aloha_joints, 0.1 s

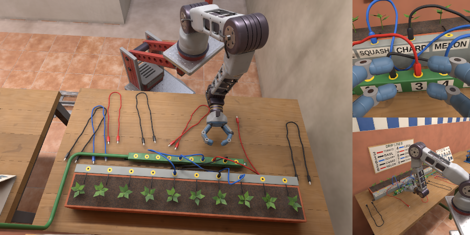R joints 28 57 138 19 -92 100, 710 -337 86, 65 -73 -19, -75 -65 -8, 37, tips 18 -27 131, 18 26 131, -18 26 131, -18 -26 131. Torso joints 450. Base. Camera 810 -716 939, -33 36 -87, 72 69 1
[0.496, 0.988, 2.404, 0.340, -1.612, 1.742, 0.29, 0.018, -0.027, 0.131, 0.018, 0.026, 0.131, -0.018, 0.026, 0.131, -0.018, -0.026, 0.131, 0.450, 0.000, 0.000, 0.000]

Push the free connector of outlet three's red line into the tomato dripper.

[0.476, 0.753, 2.501, 0.275, -1.201, 1.816, 0.32, 0.018, -0.028, 0.131, 0.018, 0.028, 0.131, -0.018, 0.028, 0.131, -0.018, -0.028, 0.131, 0.450, 0.000, 0.000, 0.000]
